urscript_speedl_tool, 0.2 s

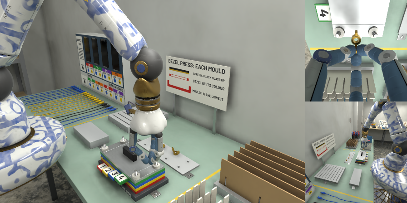R -16 359 522, 0 100 1, 99 0 15, 0, tips 0 -9 146, 7 4 146, -5 3 145. Base. Camera 473, -1 35 94, 100 2 0

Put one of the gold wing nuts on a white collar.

speedl(in_tool([-0.044, -0.062, 0.006, 0.00, 0.00, 0.00]), a=5)
rq_move(255)
set_thumb([0.000, -0.006, 0.004])
set_index([0.012, 0.002, 0.005])
set_middle([-0.015, 0.007, 0.010])
set_base([0.000, 0.000, 0.00])
